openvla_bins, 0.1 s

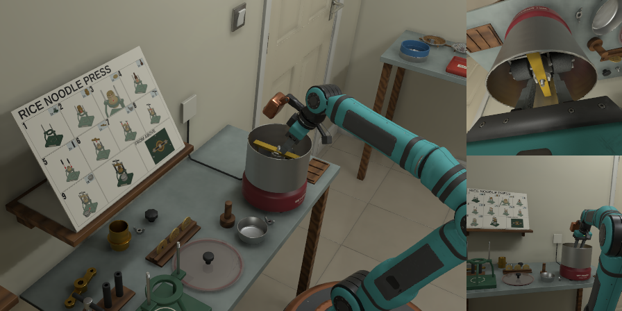R 169 -28 1746, -41 60 69, -51 48 -71, 36. Camera 1189, 6 -81 -58

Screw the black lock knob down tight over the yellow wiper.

113 125 120 128 122 124 84
